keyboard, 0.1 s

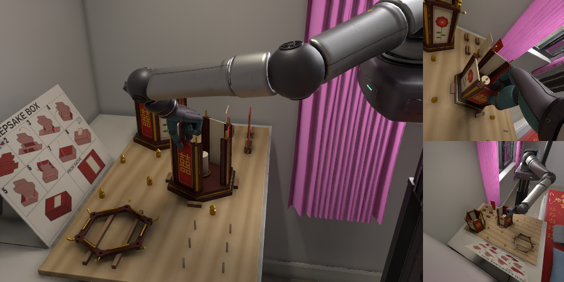R -75 512 930, 4 100 4, 69 -6 72, 4, tips 15 34 124, 16 60 125, 7 45 66, -10 42 59, -21 40 54. Base. Camera 696, 0 48 88, 100 0 0

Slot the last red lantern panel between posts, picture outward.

> z10 middle 0 -1 2 ring 0 -1 2 little 0 0 2
